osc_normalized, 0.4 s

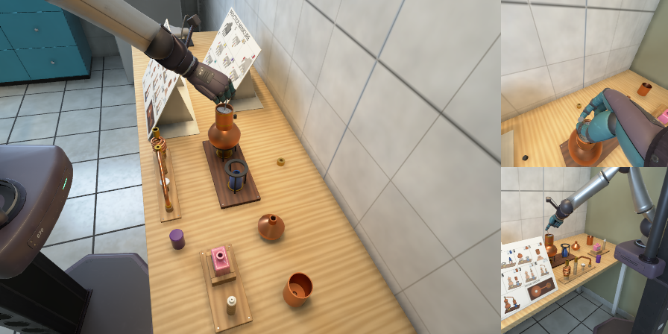R 516 391 257, 33 45 -83, 81 -59 1, 1, tips 16 36 124, 16 59 125, 7 45 62, -10 42 56, -22 42 51. Base. Camera 504 -300 724, 10 65 -75, 99 -7 8

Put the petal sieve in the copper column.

[-0.047, -0.059, -0.107, 0.283, -0.211, -0.002, 0.99, 0.000, 0.000, 0.000, 0.000, 0.000, 0.000, 0.000, 0.000, 0.000, 0.000, 0.000, 0.000, 0.000, 0.000, 0.000, 0.000, 0.000, 0.000]
